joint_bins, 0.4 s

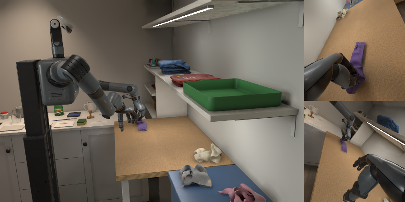R joints 78 90 -121 135 -17 -10 88, 401 -116 990, 9 14 -99, 58 80 17, 80, tips 17 -2 124, 28 95 124, 6 95 125, -17 95 121. L joints 11 62 -23 96 75 -64 -36, 509 383 881, -14 19 -97, -60 77 24, 0, tips 16 -36 124, 24 -51 125, 6 -53 125, -13 -48 121. Torso joints 758. Base. Camera 336 -1633 1463, 14 97 -22, 99 -15 -4

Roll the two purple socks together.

128 128 128 128 128 128 128 212 128 128 128 128 128 128 128 128 128 128 128 128 145 125 113 125 116 110 137 0 128 128 128 128 128 128 128 128 128 128 128 128 128 128 128 128
